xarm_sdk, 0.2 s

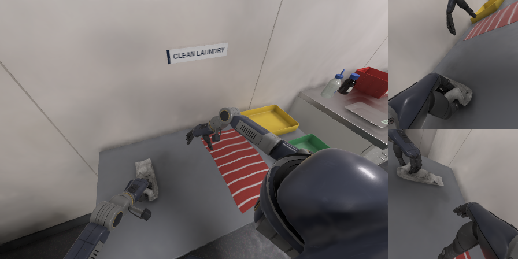R 511 -335 107, 0 0 -100, 78 63 0, 96, tips 15 -12 123, 21 106 124, 4 106 125, -12 107 122, -28 104 102. L 466 -26 17, 14 -14 -98, -70 69 -20, 9, tips 16 -38 121, 21 -61 124, 4 -63 124, -12 -62 121, -27 -64 109. Base. Head -32 44. Camera 102 -45 705, 60 -38 -70, -53 -85 0
right.set_servo_cartesian([511.1, -334.9, 107.2, 180.0, 0.1, 129.1])
right.set_gripper_position(850)
right.move_thumb(15.4, -12.4, 123.0)
right.move_index(21.2, 106.0, 124.1)
right.move_middle(4.1, 106.2, 125.4)
right.move_ring(-12.5, 107.3, 121.9)
right.move_little(-28.5, 104.0, 102.4)
left.set_servo_cartesian([465.8, -26.3, 17.0, -168.5, 0.0, -134.5])
left.set_gripper_position(78)
left.move_thumb(16.5, -38.4, 121.4)
left.move_index(21.1, -61.1, 123.7)
left.move_middle(4.1, -63.2, 123.8)
left.move_ring(-12.4, -62.0, 121.3)
left.move_little(-27.3, -63.6, 108.9)
base.move(0.0, 0.0, 0.0)
head.move(-32.2, 44.4)

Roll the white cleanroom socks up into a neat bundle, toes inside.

right.set_servo_cartesian([511.2, -334.9, 107.3, 180.0, 0.1, 129.1])
right.set_gripper_position(848)
right.move_thumb(14.7, -11.6, 123.1)
right.move_index(21.1, 105.7, 124.3)
right.move_middle(4.1, 105.7, 125.3)
right.move_ring(-12.4, 107.2, 122.0)
right.move_little(-27.8, 104.2, 103.0)
left.set_servo_cartesian([467.5, -27.6, 15.6, -168.7, 0.0, -134.5])
left.set_gripper_position(0)
left.move_thumb(16.4, -43.6, 120.4)
left.move_index(21.0, -57.8, 122.9)
left.move_middle(4.1, -60.4, 123.6)
left.move_ring(-12.4, -60.0, 121.7)
left.move_little(-27.4, -61.9, 108.9)
base.move(0.0, 0.2, 0.0)
